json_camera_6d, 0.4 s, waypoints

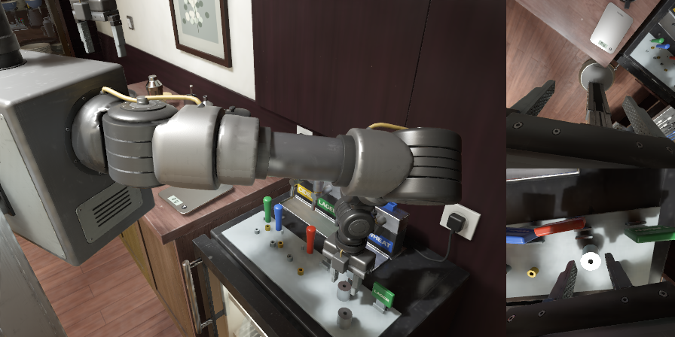R 224 280 875, 4 85 52, 70 35 -62, 46. L -376 -303 909, 4 85 53, 86 23 -45, 110. Base. Camera 766, -4 -85 -53
{"right": {"position": [0.224, 0.280, 0.875], "rotation": [0.708, -0.394, 0.586, 0.705, 0.349, -0.618], "gripper": 0.046}, "left": {"position": [-0.376, -0.303, 0.909], "rotation": [0.501, -0.474, 0.724, 0.864, 0.233, -0.446], "gripper": 0.110}, "base": [0.000, 0.000, 0.000]}

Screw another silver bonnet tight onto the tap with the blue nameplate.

{"right": {"position": [0.225, 0.290, 0.882], "rotation": [0.709, -0.396, 0.584, 0.704, 0.349, -0.618], "gripper": 0.046}, "left": {"position": [-0.377, -0.303, 0.910], "rotation": [0.501, -0.474, 0.724, 0.864, 0.233, -0.446], "gripper": 0.110}, "base": [0.000, 0.000, 0.001]}
